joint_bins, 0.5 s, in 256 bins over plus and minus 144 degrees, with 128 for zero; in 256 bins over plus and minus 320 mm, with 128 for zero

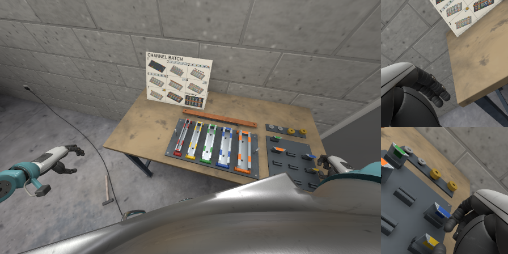R joints -49 22 51 98 62 -34 -14, 128 -632 50, 9 -6 -99, 82 -57 10, 11, tips 18 28 107, 17 66 108, 7 44 74. L joints -17 51 11 118 52 -50 -1, 401 380 136, 13 -3 -99, -96 26 -14, 50, tips 15 -15 125, 21 -79 126, 4 -79 125. Torso joints 399. Base. Head -15 55. Camera 110 -19 638, 55 -15 -82, -26 -97 0

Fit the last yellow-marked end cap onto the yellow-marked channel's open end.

130 128 125 123 129 131 124 7 128 130 128 129 125 128 128 128 128 128 128 128 128 128 128 128 134 128 128 128 128 128 128 128 128 128 128 128 128 128 128 128
